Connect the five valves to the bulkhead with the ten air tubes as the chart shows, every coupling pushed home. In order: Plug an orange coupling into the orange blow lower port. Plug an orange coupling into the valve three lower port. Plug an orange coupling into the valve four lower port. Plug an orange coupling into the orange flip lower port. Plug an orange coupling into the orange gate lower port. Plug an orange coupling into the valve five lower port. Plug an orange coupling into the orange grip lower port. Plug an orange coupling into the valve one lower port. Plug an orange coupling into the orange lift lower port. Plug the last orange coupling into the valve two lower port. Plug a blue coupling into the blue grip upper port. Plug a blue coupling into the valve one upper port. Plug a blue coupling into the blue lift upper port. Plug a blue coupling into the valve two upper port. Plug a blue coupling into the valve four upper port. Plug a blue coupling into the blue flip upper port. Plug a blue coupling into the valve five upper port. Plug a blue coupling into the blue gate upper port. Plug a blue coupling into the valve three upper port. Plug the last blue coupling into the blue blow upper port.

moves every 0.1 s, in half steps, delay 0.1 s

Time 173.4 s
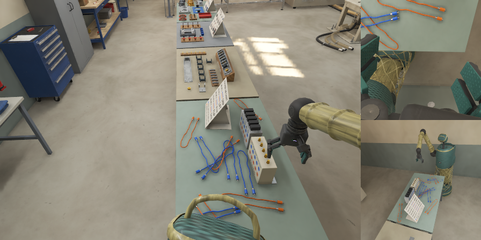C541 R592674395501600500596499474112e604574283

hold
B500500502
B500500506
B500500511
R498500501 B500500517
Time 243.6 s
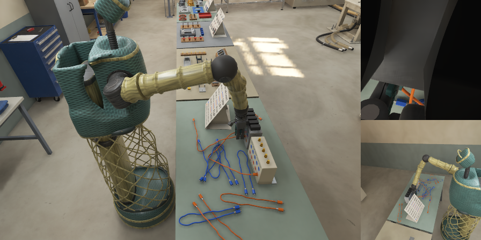C541 R584766523507600499502499400028e538612465

R492474502500496500500
R482456505500492500500
R467436512500482500500e479452479
R457418522500468500500
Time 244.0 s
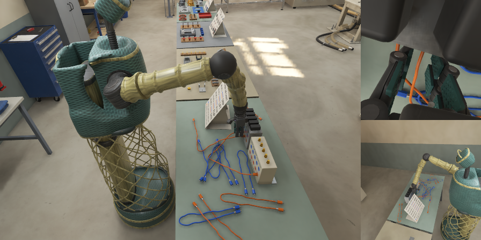C541 R580757524507600500509499400028e535604463

R442414529500454500500
R432416539500442500500e469444472
R422428548500438502500e473456475
R413440554500438502500e479464489
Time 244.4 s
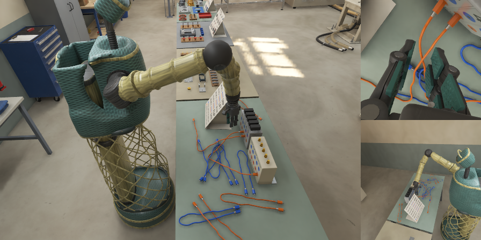C541 R566739532507600502547499412028e528592458

R405454559500438502500e484468503
R401462563500438502500e489472515
R401468567500440502500e493478526
R402472571500440502500e498486532
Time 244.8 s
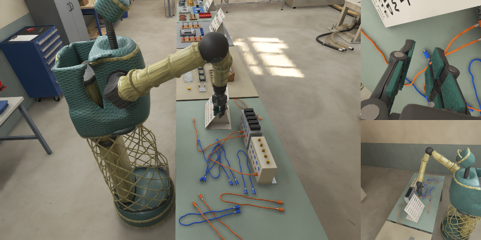C541 R545730545505600505581498442028e525585461

R404476577500438502500e502490540
R410476582502436502500e504492548
R418480580502440502500e508500548
R430482573500448500500e510506547
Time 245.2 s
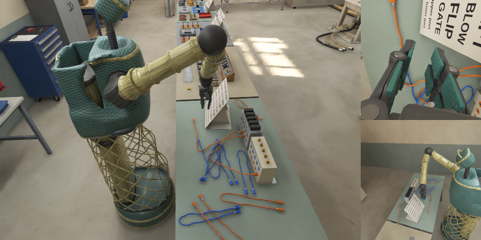C541 R525725561502600507599499484028e525583472

R447488555500460500500e508506536
R464492538502472502500e505506524
R481496521502484502500e504504510
R492498508
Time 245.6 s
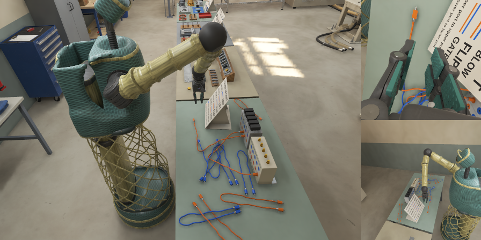C541 R517723570501600507600499507028e526583479

hold
hold
R498514502
R496532504500498500500
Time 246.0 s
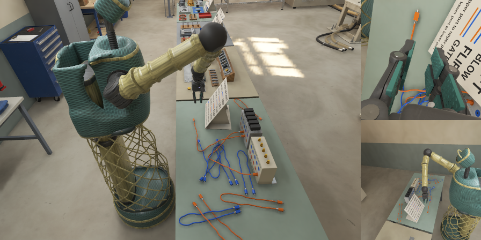C541 R516724570500600507600499507028e527584479

R492560506e518532537
R488582509500496500500e526548549
R484596509e529558560
R484598509500496500500e527562561
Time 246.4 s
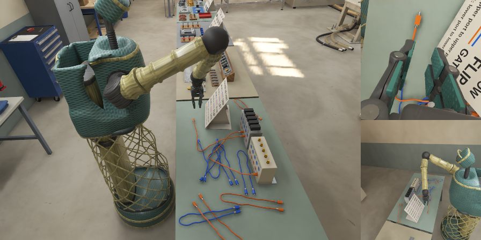C541 R514741572500600507600500510028e532594490

R484598509500496498500e525568559
R483598511500496498500e525572551
R486594507
R490588505500498500500
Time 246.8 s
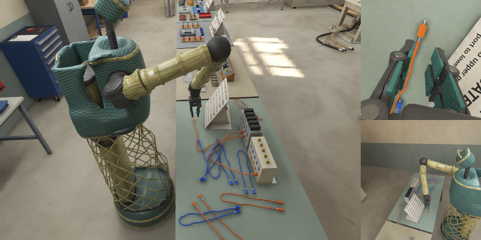C541 R511762574500600507599499513028e537609501

R494576504e517566523
R496562502
R498540498
R500522500
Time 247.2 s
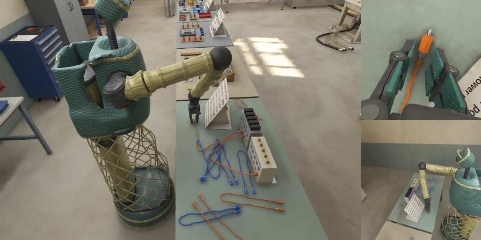C541 R510776574499600507599500513028e540621506

hold
R500502500
hold
hold
R500502500502500500490
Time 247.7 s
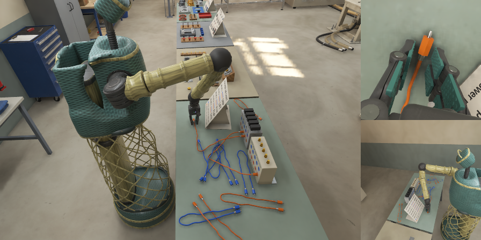C541 R510777575500600507599500513028e540622506

R500502500502500500490
R500502500500500500490
R500502500500500498482
hold
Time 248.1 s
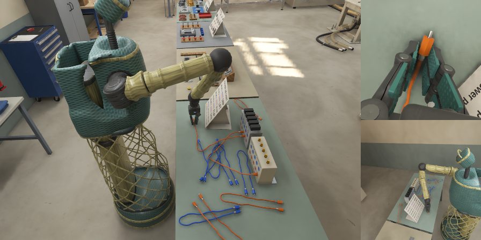C541 R510777574500600507599499513015e540622506

hold
hold
hold
R500494500
R500482498
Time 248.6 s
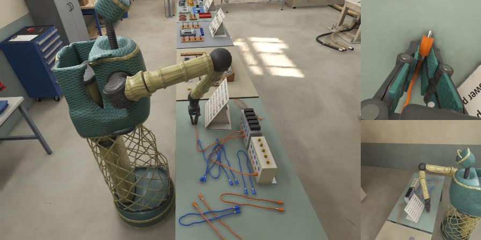C541 R510777574500600507599499513015e540622506

R500458496
R500434494500502502500e487442479
R500406492500504502500e482420463
R501386488500506500500e474404453
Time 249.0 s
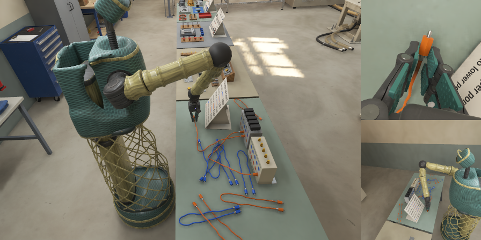C541 R510763573500600508599499512015e537610501

R501374484500506500500e467398440
R501372480498508502500e461402434
R505376476498512502500e458408424
R514386469500518502500e458420416
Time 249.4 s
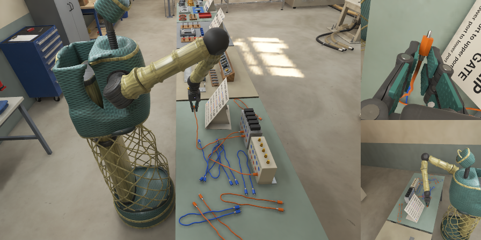C541 R511736569501600507600499505015e529588487

R526404453500530502500e459436406
R539418436500544502500e457446402
R552436420498558500500e457456400
R563448409498566500500e455460402
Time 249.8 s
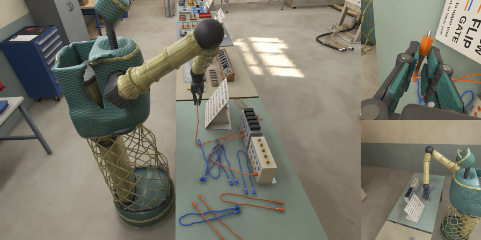C541 R519717556503600507597499474015e520575466

R567456403498570502500e451466407
R567456403498572502500e448468413
R567456403498572500500e448470421
R567460403498570500500e449474429
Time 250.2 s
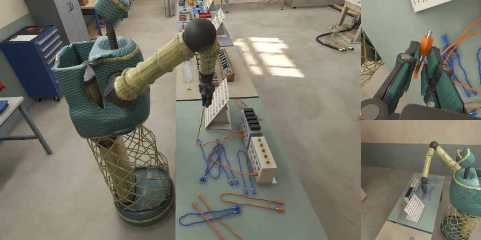C541 R533708535505600505570500429015e509569446

R567476405498564500500e459484442
R567496409498556500500e472496457
R566526413498546500500e494512470
R562554419498534500500e513528479
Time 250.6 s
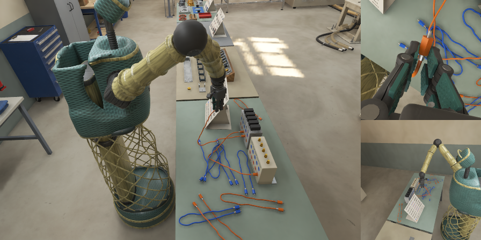C541 R547706515507600503535500406015e503568434

R562576423496526500500e529542485
R562590423498520500500
R560596423498518500500
R558598425498516498500e539560490
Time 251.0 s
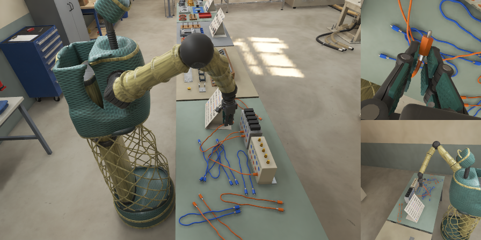C541 R561724499506600501519500402015e510579430

R558596427498516498500e539566488
R556596427498516498500e537568488
R556596429498516498500
R551594436500514498500
